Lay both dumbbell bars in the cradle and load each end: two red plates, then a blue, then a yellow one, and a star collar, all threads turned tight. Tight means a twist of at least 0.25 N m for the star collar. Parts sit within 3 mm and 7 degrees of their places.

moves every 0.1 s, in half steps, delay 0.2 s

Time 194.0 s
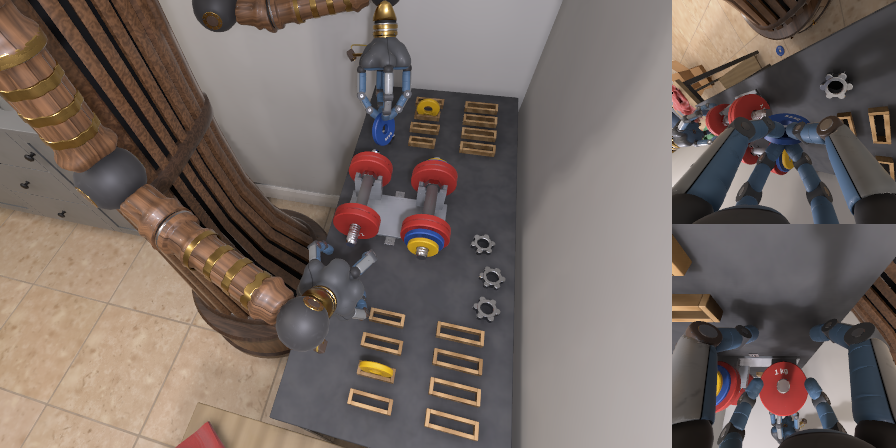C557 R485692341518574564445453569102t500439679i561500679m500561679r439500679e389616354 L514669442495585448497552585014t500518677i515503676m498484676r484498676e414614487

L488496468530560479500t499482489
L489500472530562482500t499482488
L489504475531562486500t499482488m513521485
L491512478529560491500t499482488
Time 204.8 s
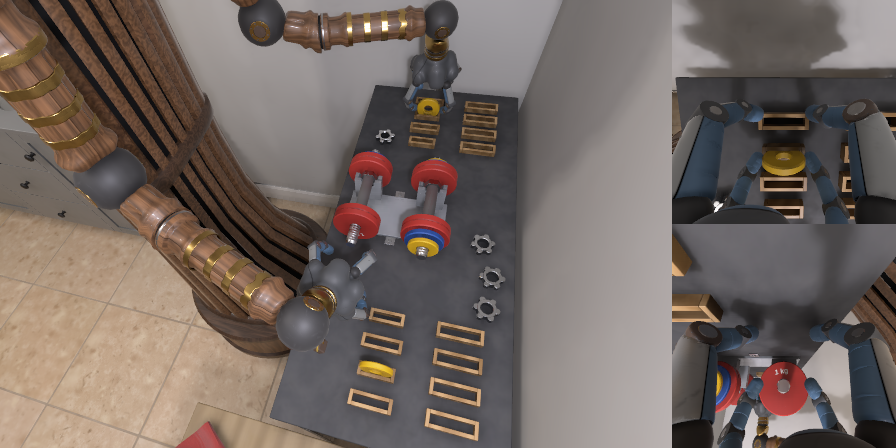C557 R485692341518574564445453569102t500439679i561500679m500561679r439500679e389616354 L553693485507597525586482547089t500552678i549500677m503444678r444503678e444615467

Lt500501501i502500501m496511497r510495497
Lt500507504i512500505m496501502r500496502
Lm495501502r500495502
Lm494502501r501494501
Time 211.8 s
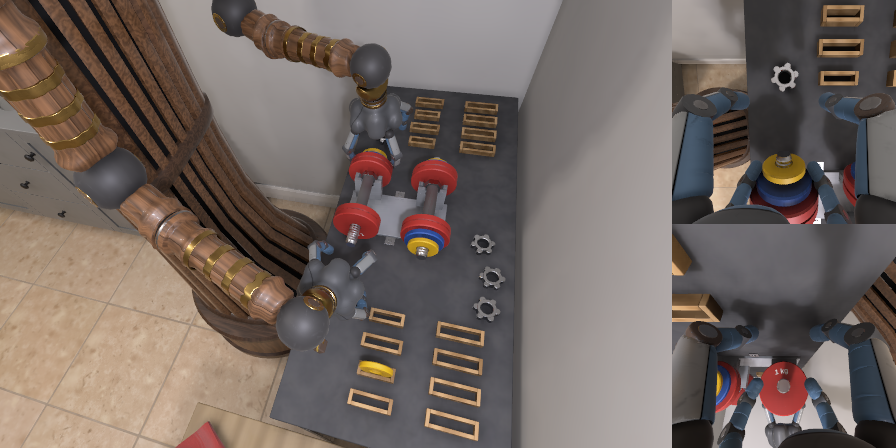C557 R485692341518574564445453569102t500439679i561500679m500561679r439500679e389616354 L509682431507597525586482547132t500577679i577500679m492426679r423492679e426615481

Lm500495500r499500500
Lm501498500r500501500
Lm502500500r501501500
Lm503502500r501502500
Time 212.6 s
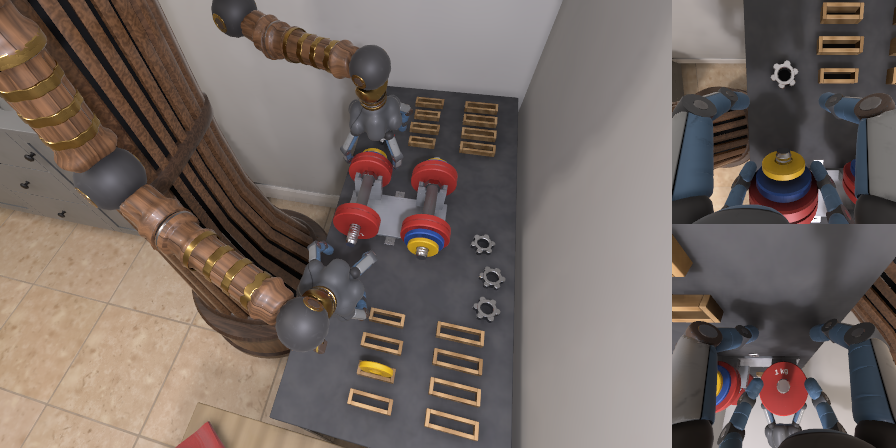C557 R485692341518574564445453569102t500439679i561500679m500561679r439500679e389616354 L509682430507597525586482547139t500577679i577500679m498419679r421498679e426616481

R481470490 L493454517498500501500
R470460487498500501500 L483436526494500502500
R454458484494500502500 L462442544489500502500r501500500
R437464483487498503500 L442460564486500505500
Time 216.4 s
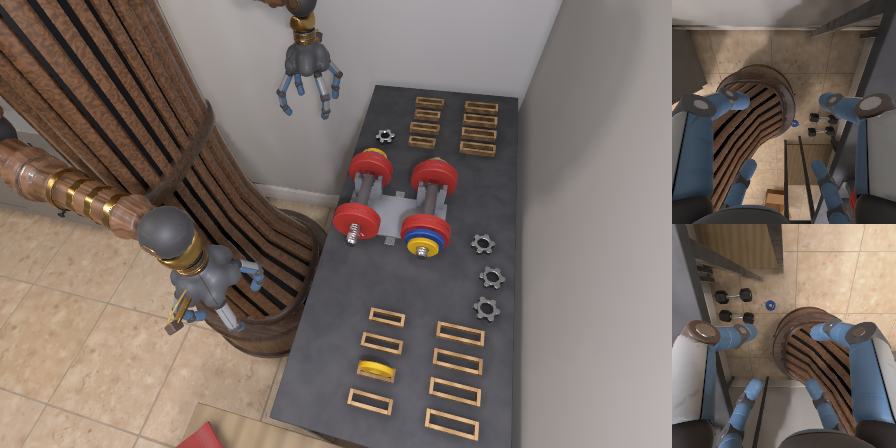C557 R421689326500600500450500587108t500436679i563500678m500564678r436500679e329605372 L463687480496599487587510549136t500578679i577500679m500422679r423500679e373595530

R500540497e500540500 L500538500e497540500
R500540497e500540500 L500540500e498540501
R500540500e500540500 L500540500e498540501
R500538500e498540501 L502538499e498540501
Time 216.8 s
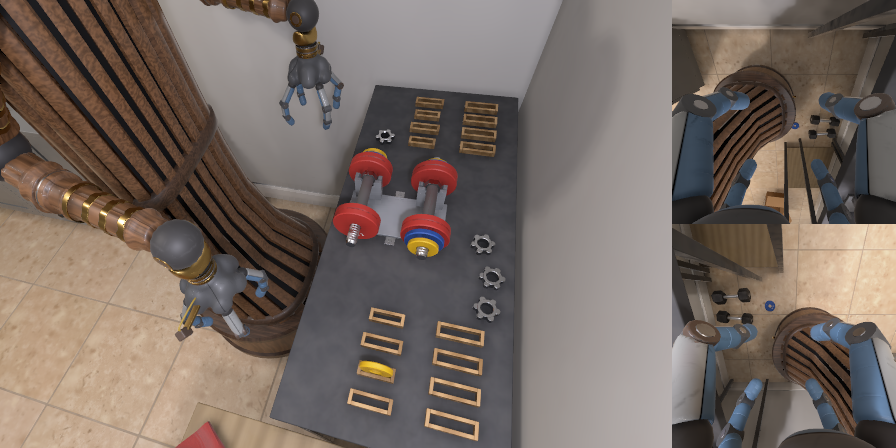C557 R421699326500600500450500587108t500436679i563500678m500564678r436500679e329614372 L463696480496599487587510549136t500578679i577500679m500422679r423500679e373604530

R502540499e500540500 L502540499e498540501
R502540499e500540500 L502538499e498538501
R500538500e500540500 L499538498e497538500
R500540500e500540500 L499540498e497540500
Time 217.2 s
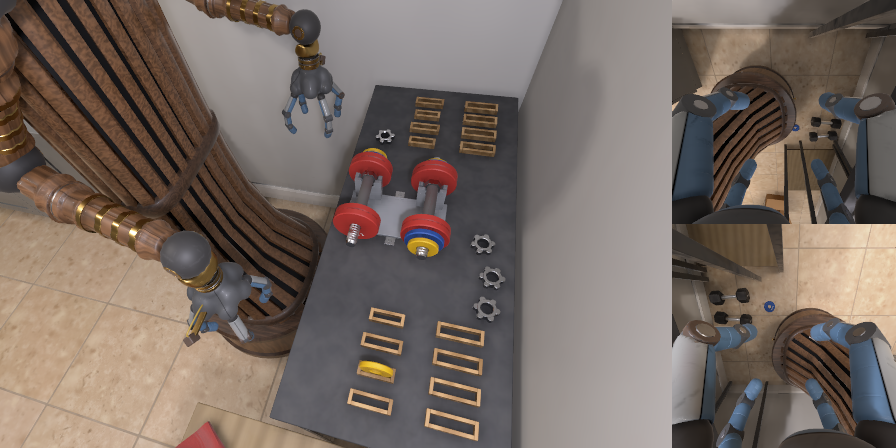C557 R421707326500600500450500587108t500436679i563500678m500564678r436500679e329622372 L463705480496599487587510549136t500578679i577500679m500422679r423500679e373613530

R500542500e500540500 L500540500e500540500
R502540499e500540500 L502538499e500540500
R500538497e500540500 L502538499e500540500
R500538497e500540500 L502540499e498540501
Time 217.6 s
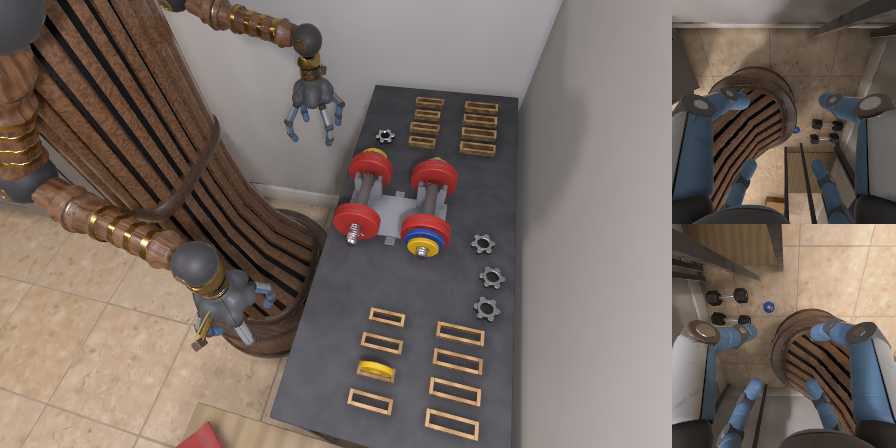C557 R421716326500600500450500587108t500436679i563500678m500564678r436500679e329631372 L463713480496599487587510549136t500578679i577500679m500422679r423500679e373622530

R500540500e500540500 L500540500e498538501
R500540500e500540500 L500538500e498538501
R500540500e500540500 L502538499e497540500
R500538500e500540500 L502538499e499540498
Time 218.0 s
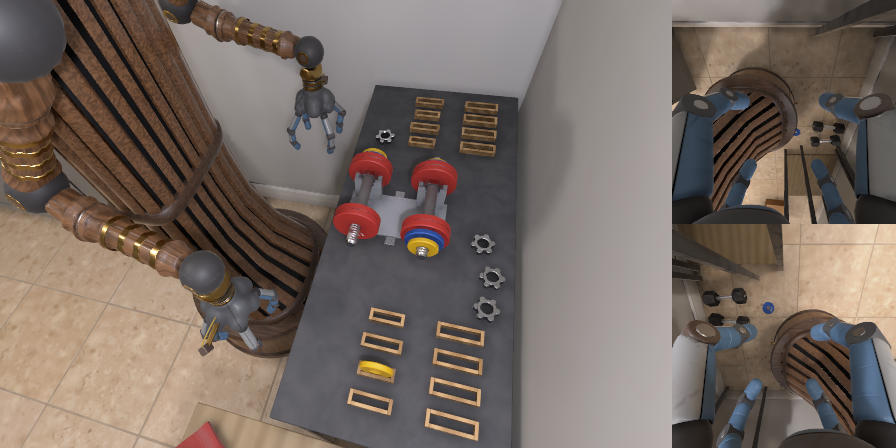C557 R421725325500600500450500587108t500436679i563500678m500564678r436500679e329640372 L463722480496599487587510549136t500578679i577500679m500422679r423500679e373630530

R502538499e500540500 L500538500e498538501
R502540499e500540500 L500538500e498538501
R500540500e500540500 L502538499e498540501
R500542500e500540500 L502542499e500540500
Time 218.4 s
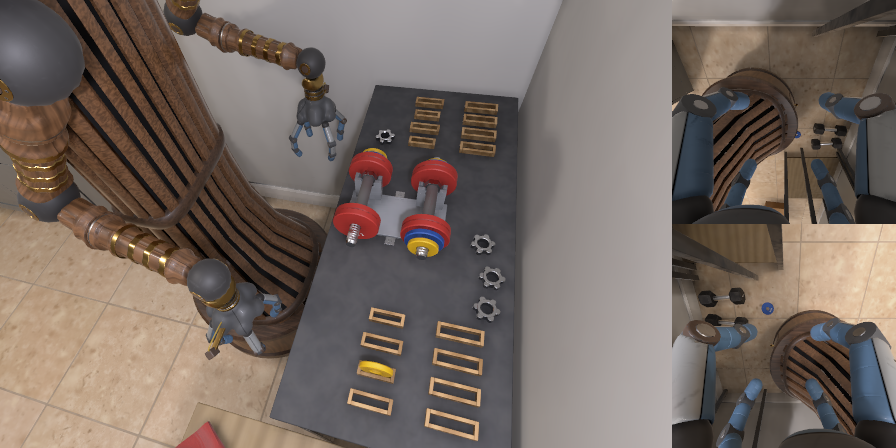C557 R421733326500600500450500587108t500436679i563500678m500564678r436500679e329648372 L463731480496599487587510549136t500578679i577500679m500422679r423500679e373639530

R500540500e500540500 L500542500e500538500
R502538499e500540500 L499538498e497538500
R500540497e500540500 L500538497e497540500
R499538498e500540500 L502538499e498540501
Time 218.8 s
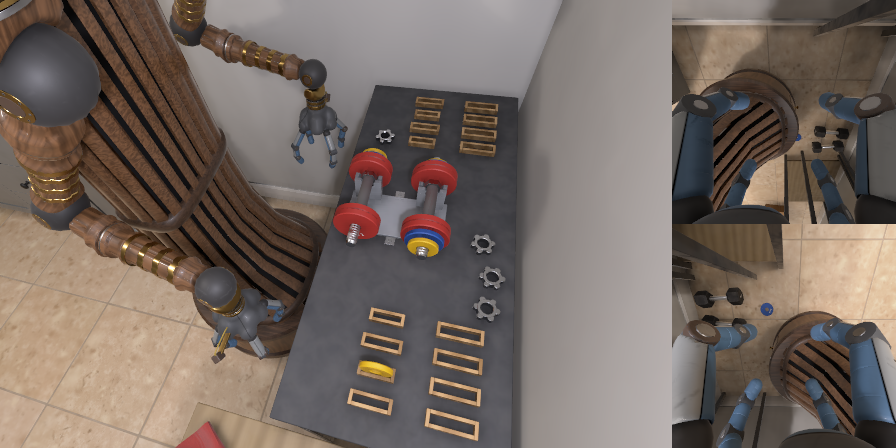C557 R421742326500600500450500587108t500436679i563500678m500564678r436500679e329657372 L463740480496599487587510549136t500578679i577500679m500422679r423500679e373648530

R500538500e498540501 L500538500e498540501
R500542500e500540500 L500542500e498540501
R502544499e500540500 L500542500e500540500
R502540499e500540500 L502538499e500538500
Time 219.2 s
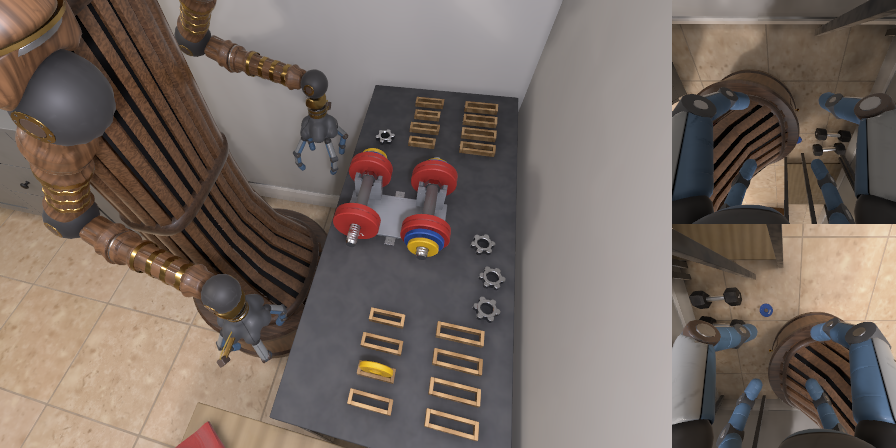C557 R421751326500600500450500587108t500436679i563500678m500564678r436500679e329666372 L463748480496599487587510549136t500578679i577500679m500422679r423500679e373657530

R500536500e500538500 L502536499e498538501
R500536500e497538500 L500538500e498538501
R500540500e500540500 L500540500e497538500
R500540500e500540500 L500538500e497540500
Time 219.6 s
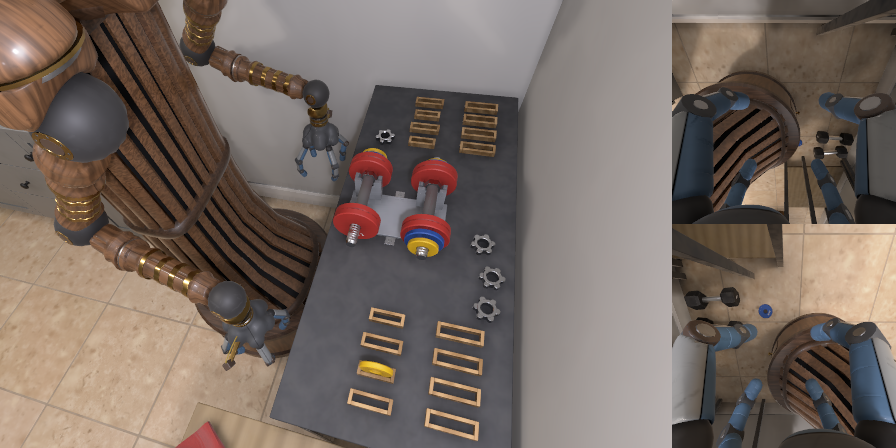C557 R421760326500600500450500587108t500436679i563500678m500564678r436500679e329677372 L463758480496599487587510549136t500578679i577500679m500422679r423500679e373667530

R502540499e500540500 L502540499e500540500
R502540499e500540500 L502540499e500538500
R500536500e500538500 L500534500e498538501
R500528500e498538501 L500528500e496536501
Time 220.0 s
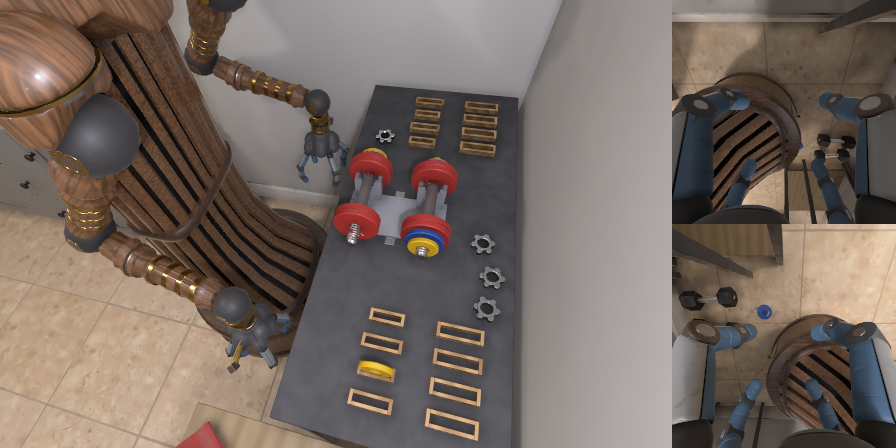C557 R421768326500600500450500587108t500436679i563500678m500564678r436500679e329683372 L463765480496599487587510549136t500578679i577500679m500422679r423500679e373674530

R500522500e498532501 L500522500e497530503
R499516498e500520500 L502514499e498520501
R499510498e500510500 L502508499e500508500
R502504499
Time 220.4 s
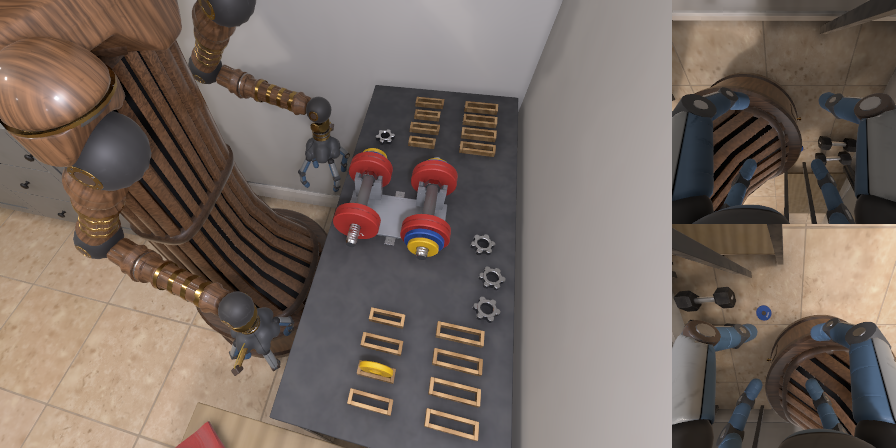C557 R421774326500600500450500587108t500436679i563500678m500564678r436500679e329691372 L463772480496599487587510549136t500578679i577500679m500422679r423500679e373682530

hold
hold
hold
R500504500 L499504498
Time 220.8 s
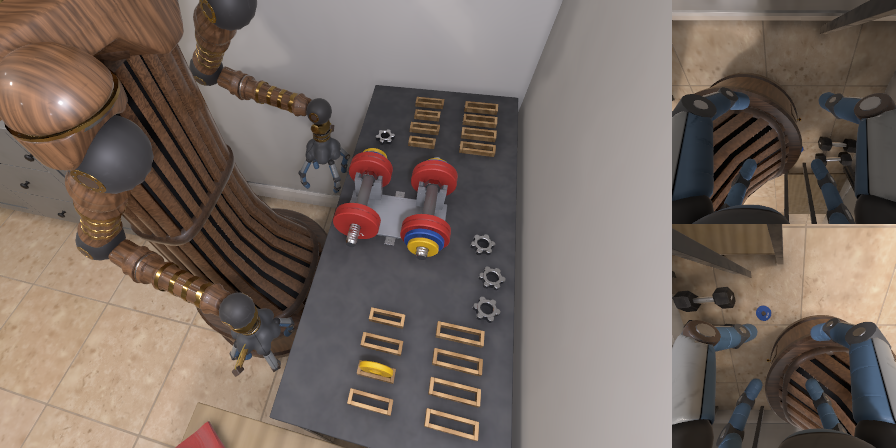C557 R421775325500600500450500587108t500436679i563500678m500564678r436500679e329692372 L463773480496599487587510549136t500578679i577500679m500422679r423500679e373683530

R500514500e500512500 L499512498e497510500
R500526500e500526500 L500526500e497526500
R500538500e500538500 L500538500e498538501
R500550500e500542500 L500548500e500542500
R500554500e502542499 L500552500e500542500
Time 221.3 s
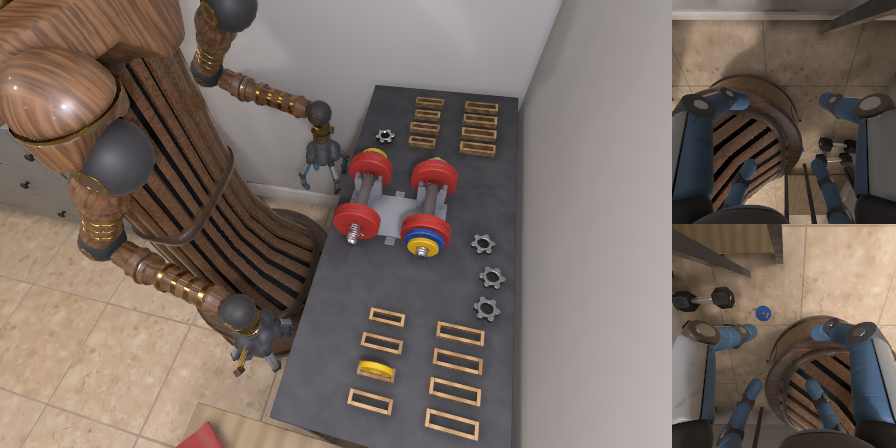C557 R421779326500600500450500587108t500436679i563500678m500564678r436500679e329695372 L463776480496599487587510549136t500578679i577500679m500422679r423500679e373685530

R502542499e499540498 L502544499e500540500
R500536497e500538500 L502538499e500538500
R499538498e500538500 L502538499e500538500
R500540500e500538500 L500538500e498538501
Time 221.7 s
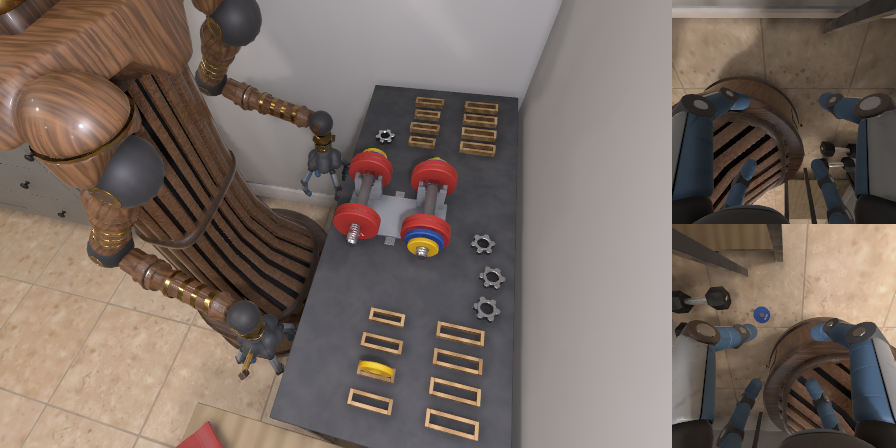C557 R421789326500600500450500587108t500436679i563500678m500564678r436500679e329704372 L463786480496599487587510549136t500578679i577500679m500422679r423500679e373695530

R500540500e500540500 L500538500e498538501
R500538500e500540500 L500536500e497538500
R500538500e500540500 L500538500e497540500
R500540500e500540500 L500540500e498540501
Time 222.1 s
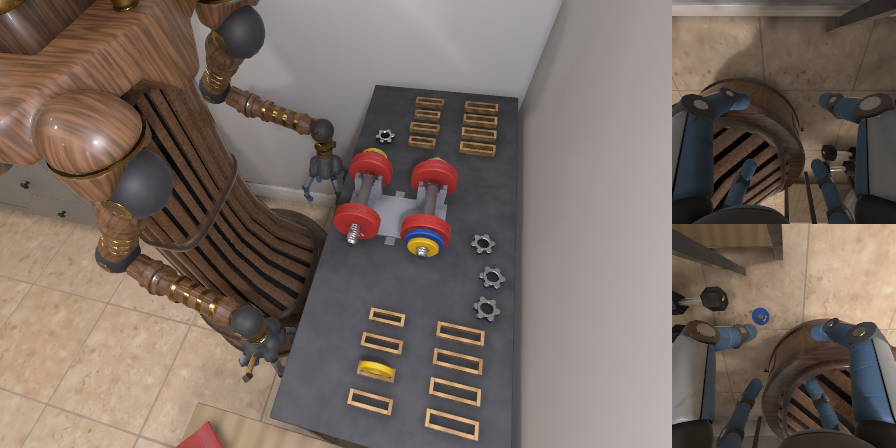C557 R421797325500600500450500587108t500436679i563500678m500564678r436500679e329712372 L463795480496599487587510549136t500578679i577500679m500422679r423500679e373703530

R500540500e500540500 L502540499e498540501
R502530499e498540501 L502530499e498538501
R502516499e498530501 L500516500e496528501
R500506500
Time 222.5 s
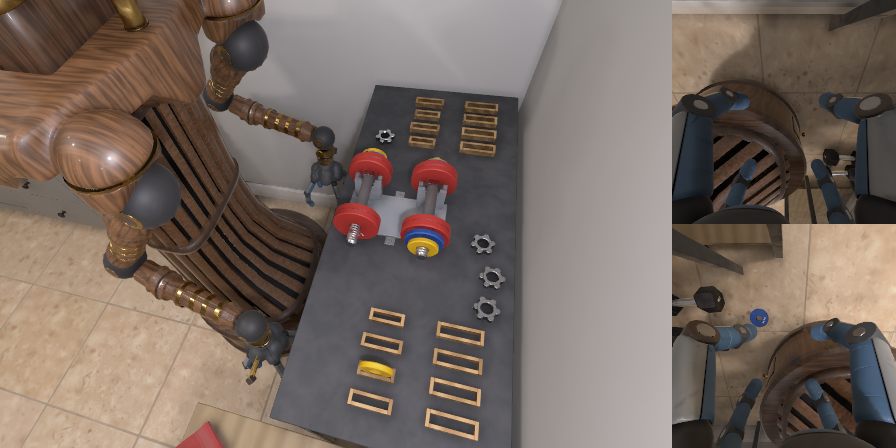C557 R421806326500600500450500587108t500436679i563500678m500564678r436500679e329721372 L463803480496599487587510549136t500578679i577500679m500422679r423500679e373712530

hold
hold
hold
hold
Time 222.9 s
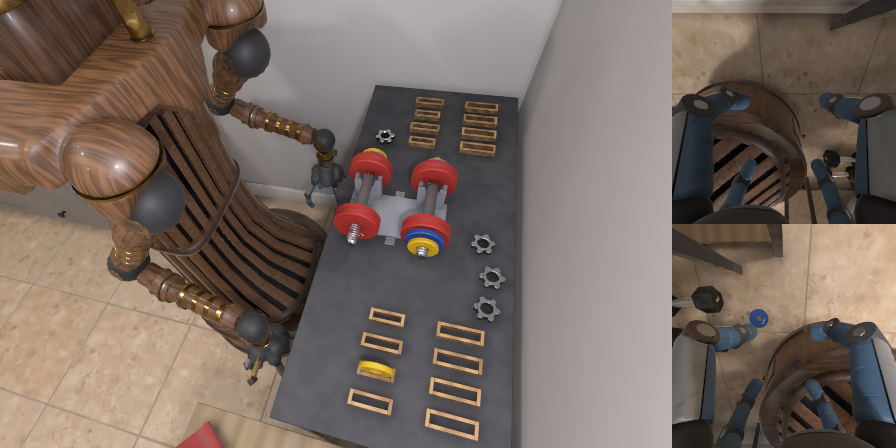C557 R421808326500600500450500587108t500436679i563500678m500564678r436500679e329725372 L463805480496599487587510549136t500578679i577500679m500422679r423500679e373715530

R507516499
R516534497
R529558496
R541580496e545532487
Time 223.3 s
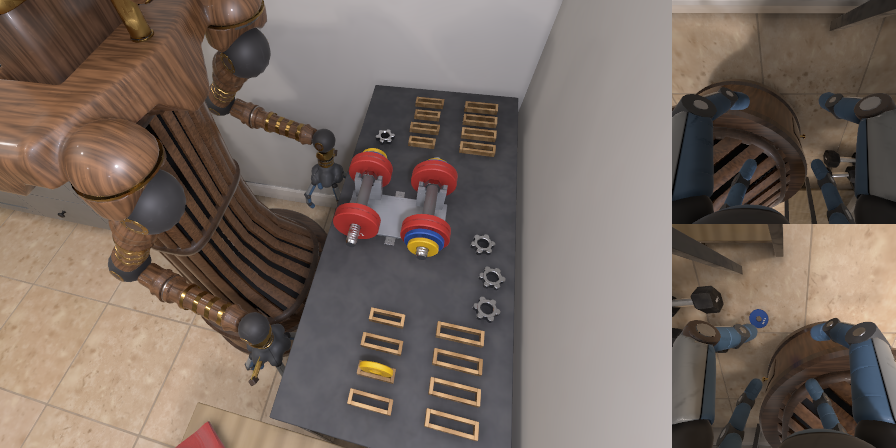C557 R422810325500600500450500587108t500436679i563500678m500564678r436500679e330725372 L463805480496599487587510549136t500578679i577500679m500422679r423500679e373715530

R549596495e555538487
R549600495e558536484
R550600496e559534483
R549598495e562532483
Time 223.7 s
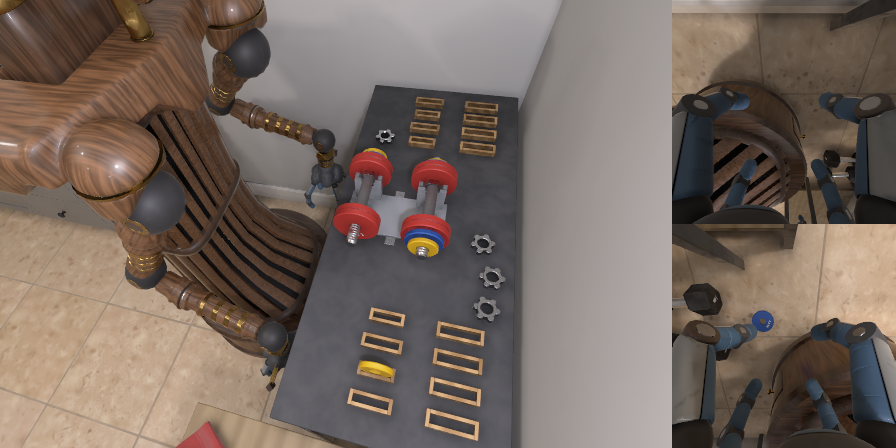C557 R431829324500600500450500587108t500436679i563500678m500564678r436500679e339732368 L463805480496599487587510549136t500578679i577500679m500422679r423500679e373715530

R549596495e565532483
R544596496
R536592498
R527588500
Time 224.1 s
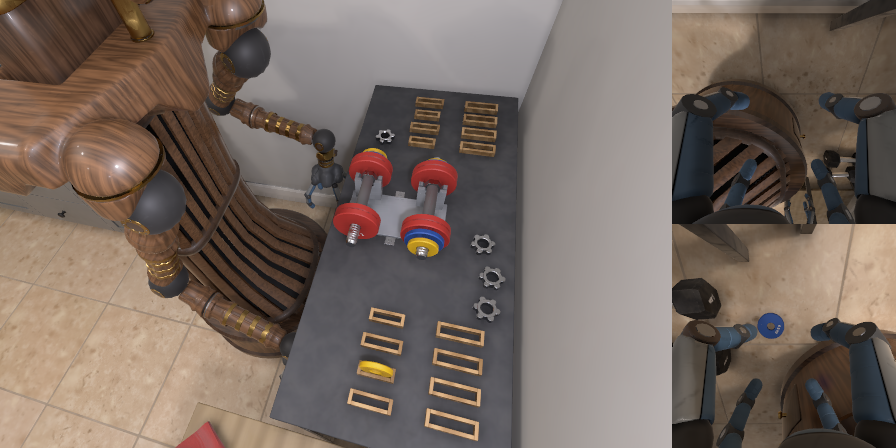C557 R442850323500600500450500587108t500436679i563500678m500564678r436500679e353740364 L463805480496599487587510549136t500578679i577500679m500422679r423500679e373715530

R521584500
R518582500
R518578500
R517572501
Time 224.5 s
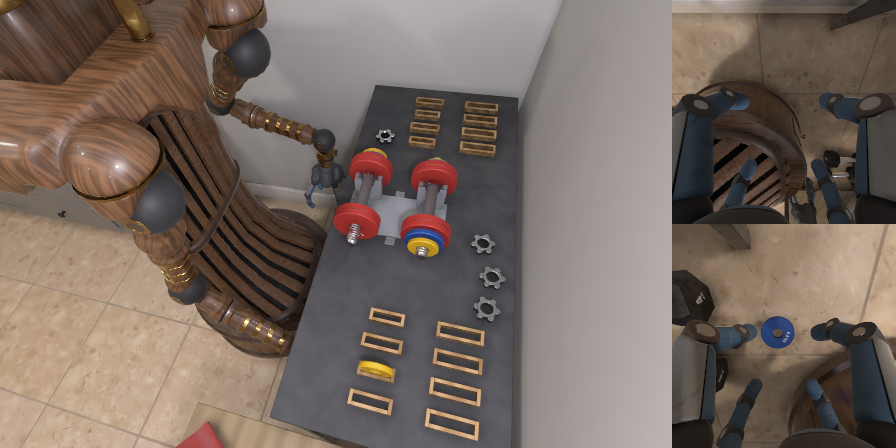C557 R448870323500600500450500587108t500436679i563500678m500564678r436500679e366744360 L463805480496599487587510549136t500578679i577500679m500422679r423500679e373715530

R513554502
R507534502
R503514500
hold
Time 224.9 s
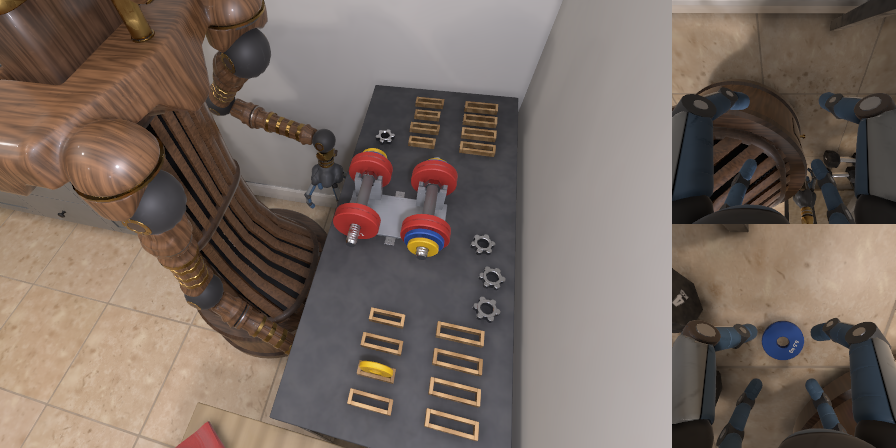C557 R451884323500600500450500587108t500436679i563500678m500564678r436500679e378747357 L463805480496599487587510549136t500578679i577500679m500422679r423500679e373715530

hold
R500500500
R500502500
R500508500
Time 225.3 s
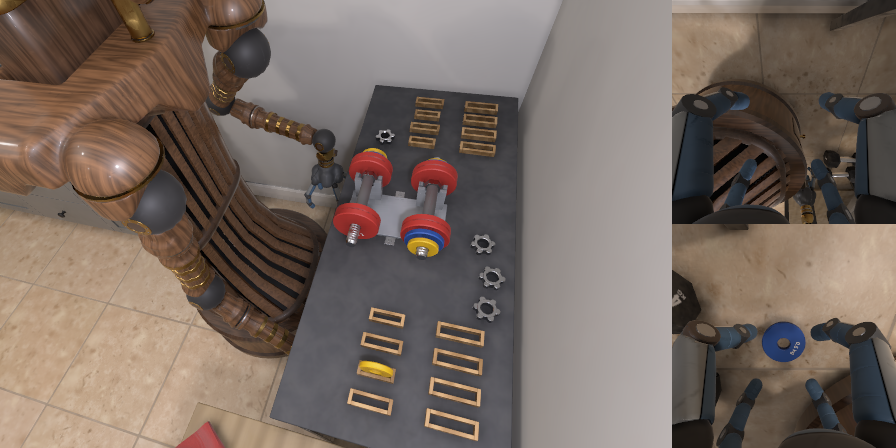C557 R451885323500600500450500587108t500436679i563500678m500564678r436500679e379747357 L463805480496599487587510549136t500578679i577500679m500422679r423500679e373715530

R501514502
R503528503
R503540503
R500544503
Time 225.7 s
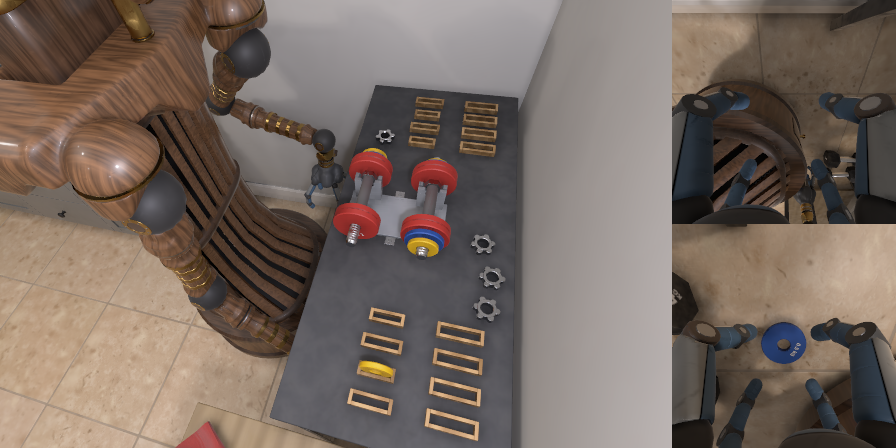C557 R451887324500600500450500587108t500436679i563500678m500564678r436500679e381747357 L463805480496599487587510549136t500578679i577500679m500422679r423500679e373715530

R501540502
R501536502
R498530501
R500522500
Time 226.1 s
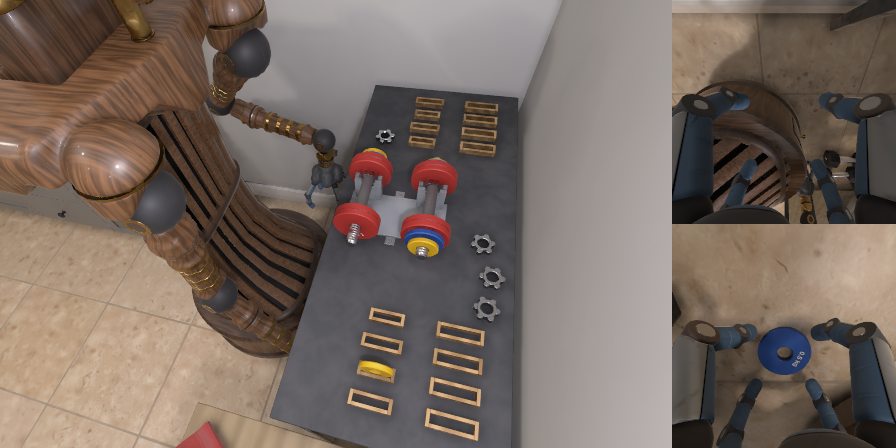C557 R452897324500600500450500587108t500436679i563500678m500564678r436500679e389748355 L463805480496599487587510549136t500578679i577500679m500422679r423500679e373715530

R500516500
R500510500
R498508501
Ri501499501m500500501
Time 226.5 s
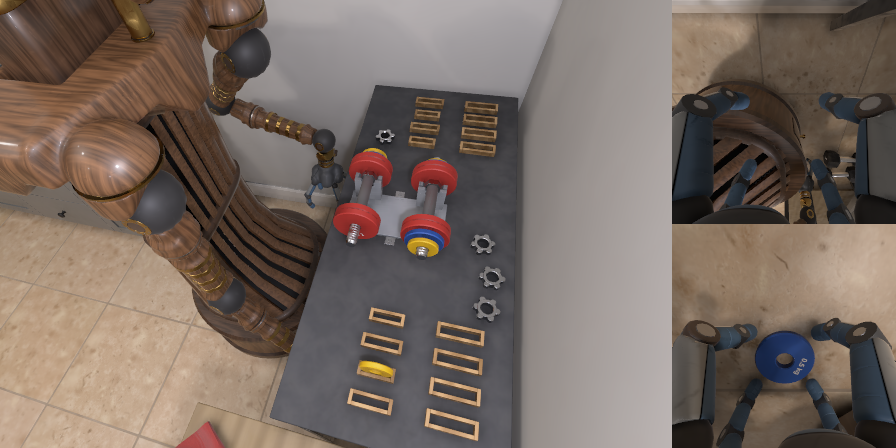C557 R452901324500600500450500587108t500436679i563501678m500564678r437500678e395748353 L463805480496599487587510549136t500578679i577500679m500422679r423500679e373715530

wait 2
R497506500t500506500i495499501m500495501r505500501
Rt500511500i489500501m500489501r511500501
R499506498t500512500i488500500m500488500
R499506498t500512500i487500500m500487500r512500500
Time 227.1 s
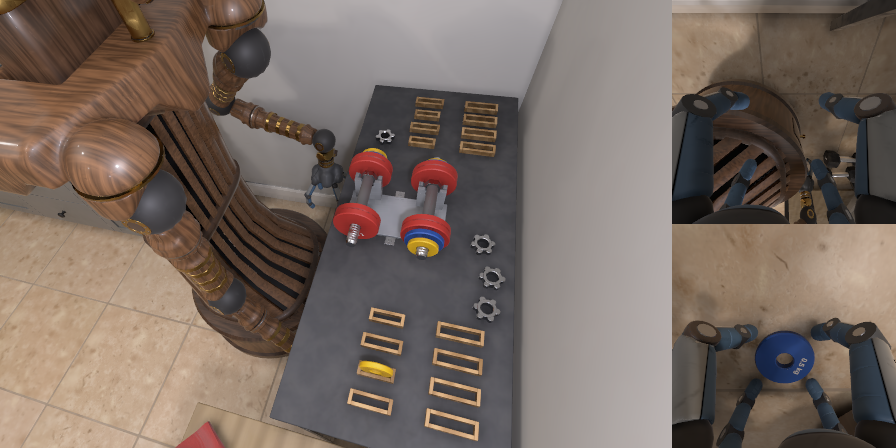C557 R452901324500600500450500587105t500439679i563500679m500563679r437500679e395748353 L463805480496599487587510549136t500578679i577500679m500422679r423500679e373715530

Rt500505500i487499500m500494500r513499500
Rt500501500i494499500m500499500
Rt500500499i493499499r506500499
Ri493500499r505500499
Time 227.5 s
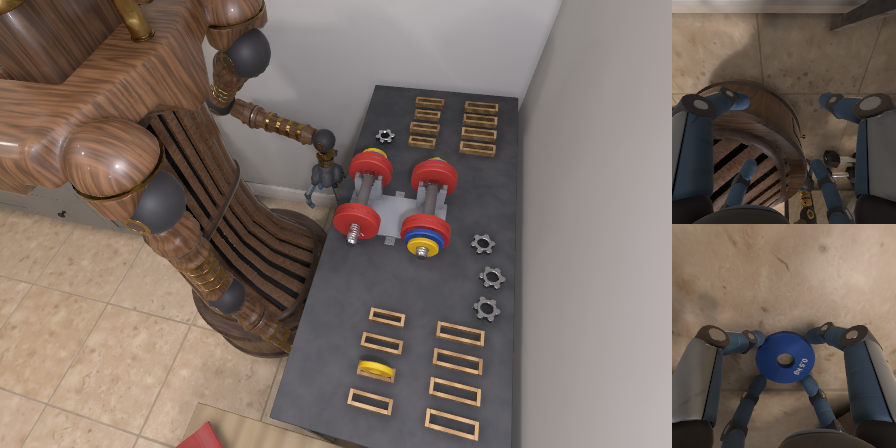C557 R452900324500600500450500587085t500449679i555500680m499554679r448500679e395748353 L463805480496599487587510549136t500578679i577500679m500422679r423500679e373715530

Rt500507499i491500498m500492498r508500498
Rt500515496i480500494m501480494r520500494
Rt500522493i469500489m501469489r531500489
Rt500522492i468500488m500467488r532500488
Rt500520493i470500490m500469490r529500489
Rt500519493i472500491m500471491r528500490
Ri473500491m500472491r527500490
R497504500500500500500t500518493m500473491r526500490
Rt500518494i474500492r526500491
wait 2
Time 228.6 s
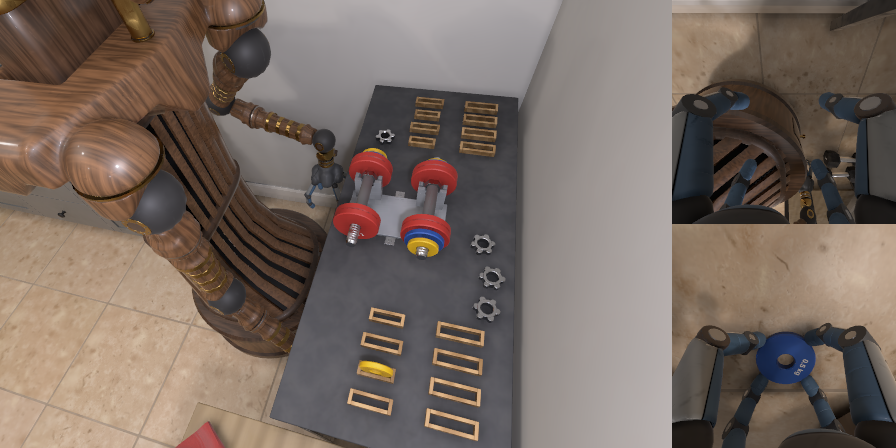C557 R452901324500600500450500587081t500452678i552500678m500552678r451500679e395748353 L463805480496599487587510549136t500578679i577500679m500422679r423500679e373715530

R498502501
R498500501
R497492500
R497486500
R500478500
R503472500
R500464500
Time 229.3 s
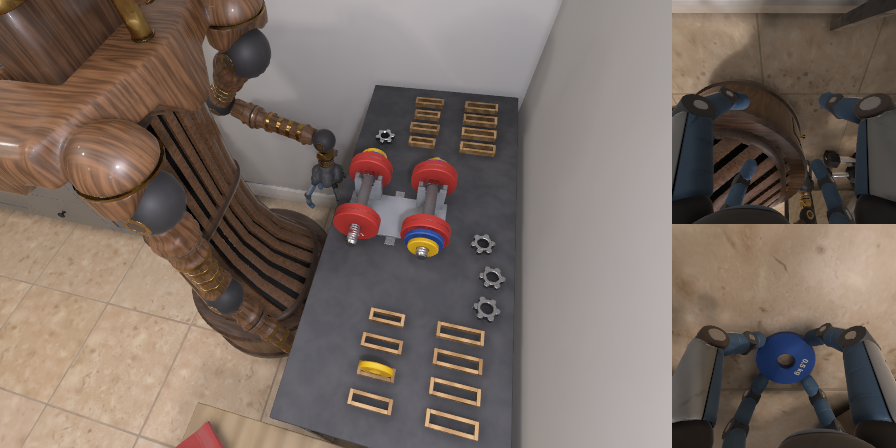C557 R451900324500600500450500587081t500452679i552500679m500552678r451500679e393748354 L463805480496599487587510549136t500578679i577500679m500422679r423500679e373715530

R500464500t500517494i475501492m500474492r525500491
R500474500
R500484500
hold
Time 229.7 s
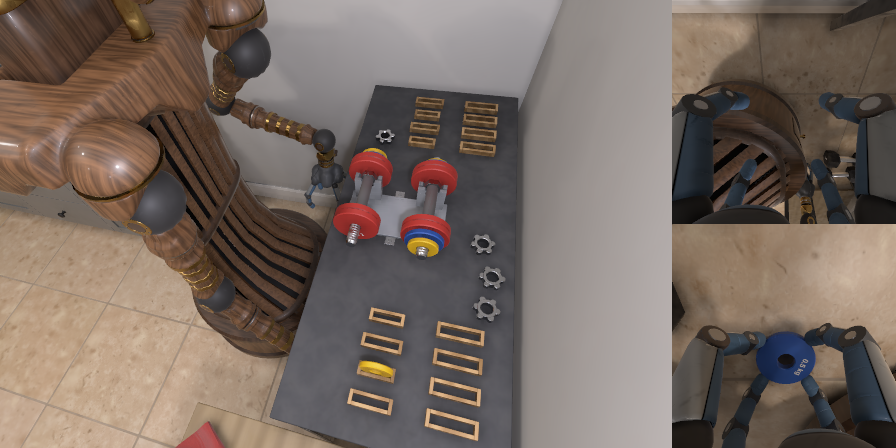C557 R451893324500600500450500587081t500452679i552500679m500552678r451500679e386748355 L463805480496599487587510549136t500578679i577500679m500422679r423500679e373715530

hold
hold
R499486498502506496500
R496472498504512489500
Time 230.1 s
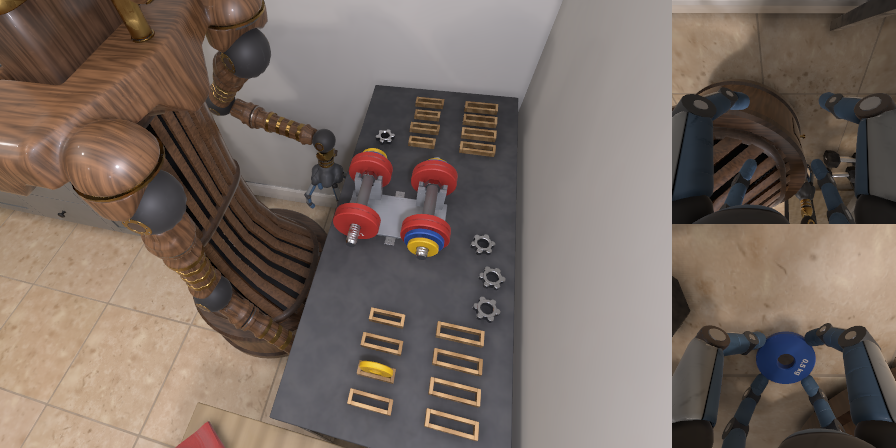C557 R451891324500600500450500587081t500452679i552501679m500553679r451501679e385748356 L463805480496599487587510549136t500578679i577500679m500422679r423500679e373715530

R493454498506520479500
R492438497506526471500e413482534
R489428496505532466500e405476541
R487426498507534465500
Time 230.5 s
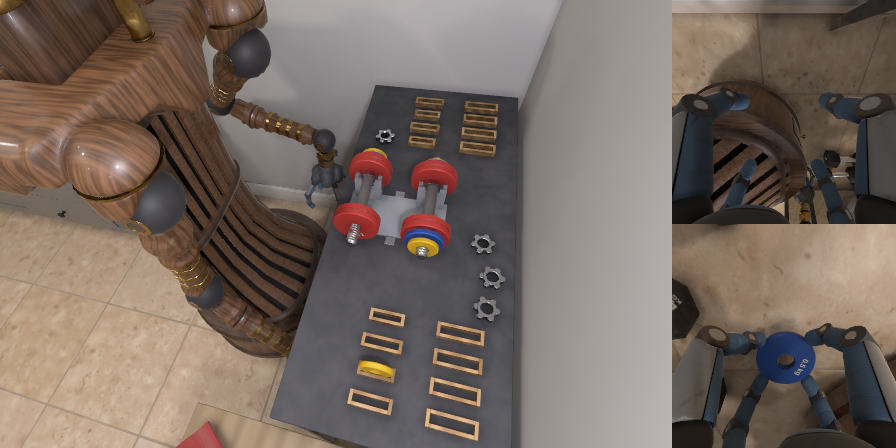C557 R451886324508600502458502591081t500452679i552501679m500553679r451501679e376747358 L463805480496599487587510549136t500578679i577500679m500422679r423500679e373715530

R487426498507534465500
R489424496508534464500m499473491
R489426496507534462500
R487426498508534464500e431462534
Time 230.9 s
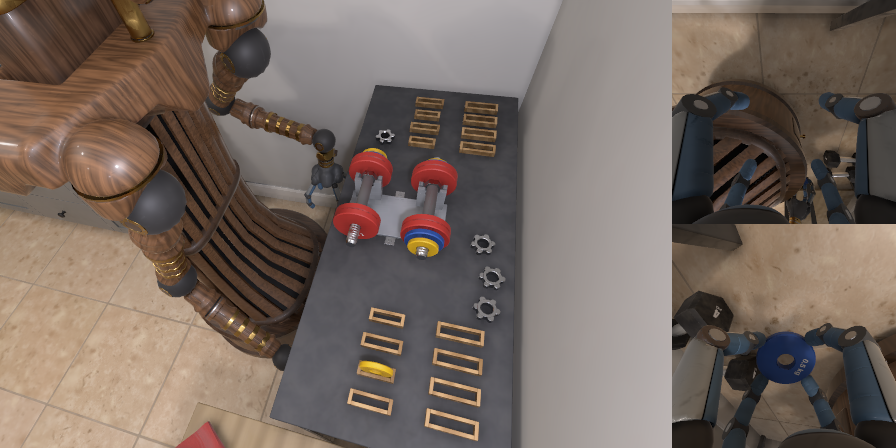C557 R450870323533594501483505598081t500452679i552501679m500553679r451501679e356741367 L463805480496599487587510549136t500578679i577500679m500422679r423500679e373715530

R487426501511532467500e436462524
R487428501516530467500e436462506
R481430503525526470500e434462486
R478428506533522474500e435462472
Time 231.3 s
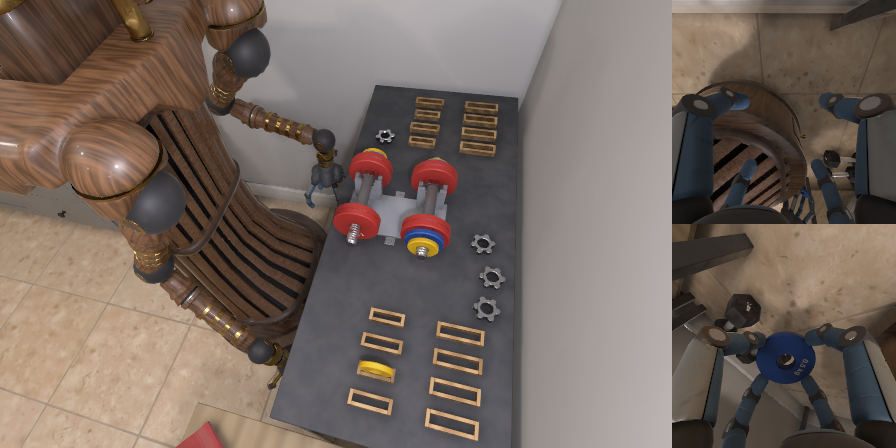C557 R448854323556583495509500600081t500452679i552501679m500553679r451501679e341732374 L463805480496599487587510549136t500578679i577500679m500422679r423500679e373715530

R480428507536518474500e441462469
R480430507536518474500e452464481
R480428507537518475500e464470502
R480428507539518474500e475476520
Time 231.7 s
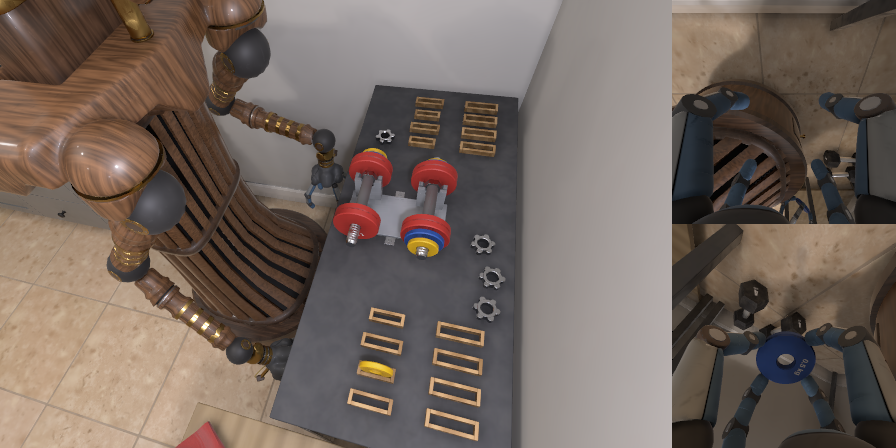C557 R444838324571571501524475594081t500452679i552501679m500553679r451500679e328724371 L463805480496599487587510549136t500578679i577500679m500422679r423500679e373715530

R481428509537518473500e484480533
R481428509537518473500e490482540
R481430509537518475500e495484539
R483438507534516478500e495484537
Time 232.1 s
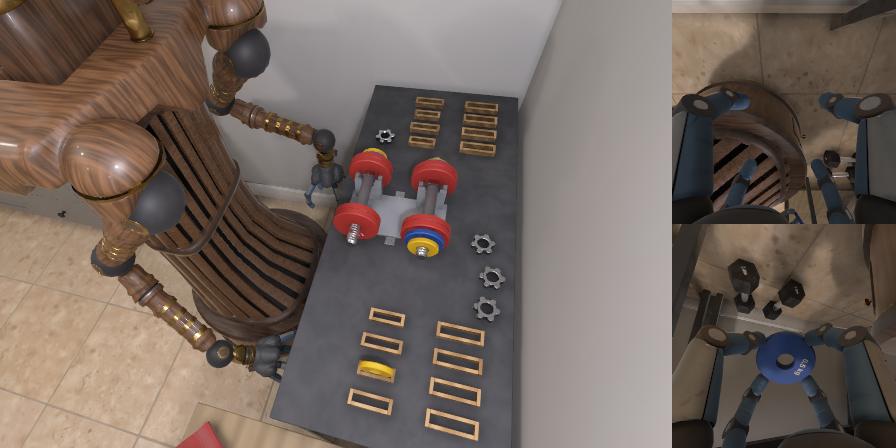C557 R440822326583555507529446579081t500451679i552501679m500552679r451500679e321718374 L463805480496599487587510549136t500578679i577500679m500422679r423500679e373715530

R487452506527512482500e500490527
R493470504516508488500t500518494i474502492r525501491e500494518
R498486501508504493500e501500507
Re501502502
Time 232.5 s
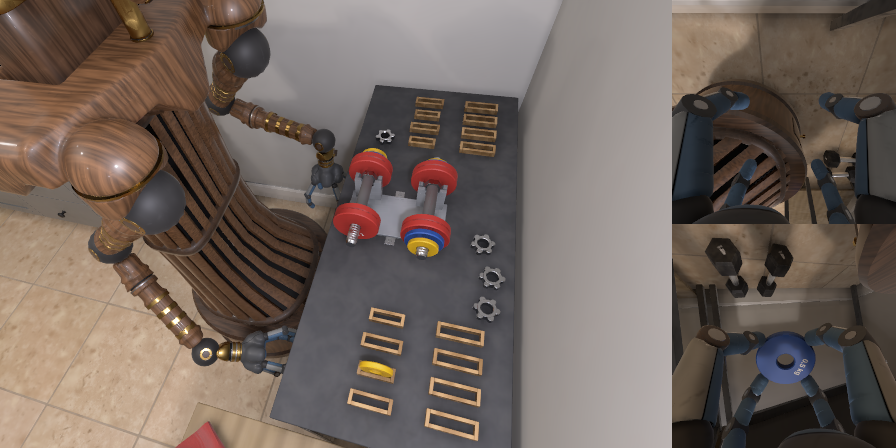C557 R437808328591540508527424559081t500451679i552500679m500552679r451500679e319714382 L463805480496599487587510549136t500578679i577500679m500422679r423500679e373715530

hold
hold
hold
R500498500
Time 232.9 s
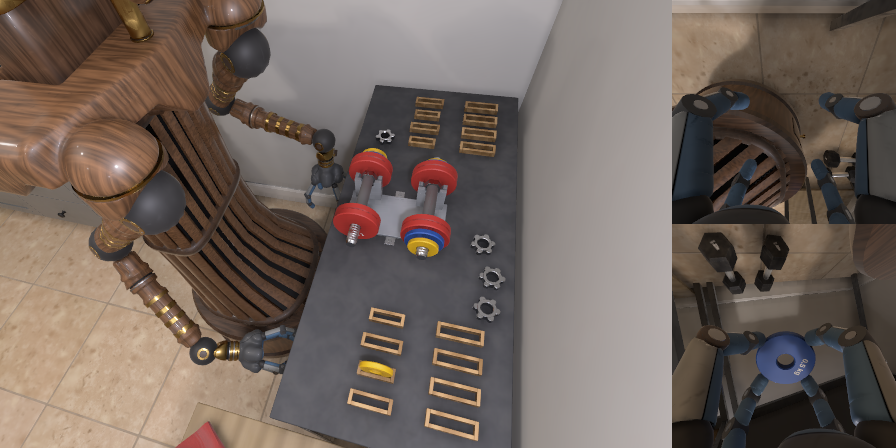C557 R436807328593537508526422556081t500451679i552500679m500552679r451500679e319714383 L463805480496599487587510549136t500578679i577500679m500422679r423500679e373715530

R500494500 L502496499
R500490500e500490500 L502490499e498490501
R500484500e502482499 L500484500e498480501
R500476500e502476499 L500478500e498474501
R500470500e500472500 L500472500e500470500
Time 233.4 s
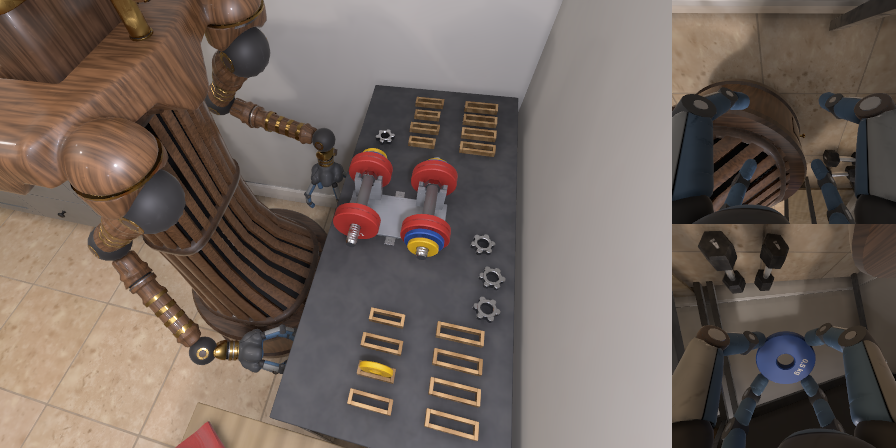C557 R436805328593537508526422556081t500451679i552500679m500552679r451500679e319713383 L463804480496599487587510549136t500578679i577500679m500422679r423500679e373715530

R499464498e500466500 L502466499e499464498
R499458498e500460500 L502460499e499458498
R500454500e498456501 L500454500e498456501
R500448500e496454501 L500448500e497456503
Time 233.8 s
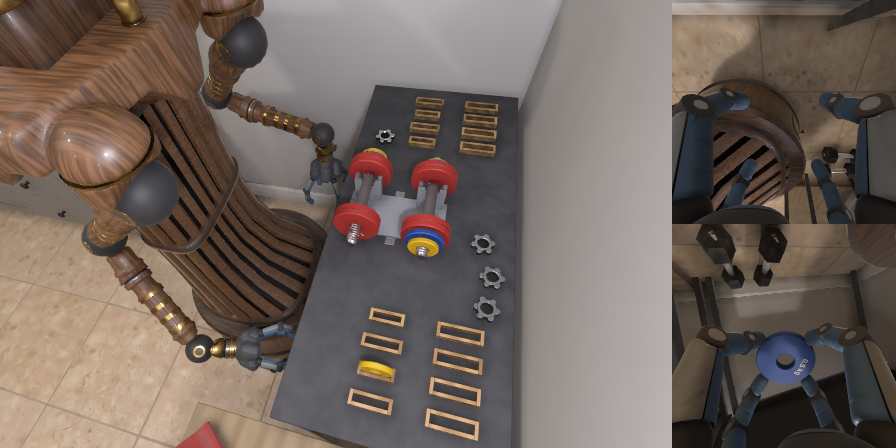C557 R436798328593537508526422556081t500451679i552500679m500552679r451500679e319706383 L463797480496599487587510549136t500578679i577500679m500422679r423500679e373708530

R500448500e496454501 L500450500e497456503
R500452500e498456501 L500454500e498456501
R500458500e501458502 L502458499500500500500e500458500
R502456499e500458500 L502458499e500458500
